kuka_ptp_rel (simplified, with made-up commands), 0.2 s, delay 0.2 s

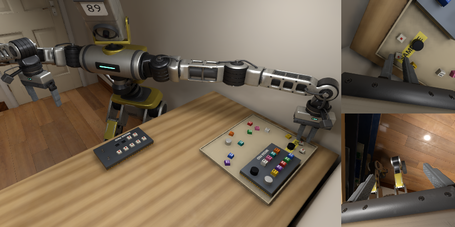R joints 102 52 -75 129 -68 104 -99, 306 -175 138, 0 0 -100, 0 -100 0, 110. L joints 70 97 -68 23 -91 90 -83, 96 812 43, 0 5 -100, -15 -99 -5, 21. Torso joints 271. Base. Camera 775 509 563, -76 -26 -59, -32 95 0

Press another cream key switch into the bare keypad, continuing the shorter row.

L: PTP_REL {A1 0.84, A2 -0.19, A3 -4.36, A4 -0.54, A5 3.68, A6 -1.41, A7 -0.97}
L: GRIP(14.5)
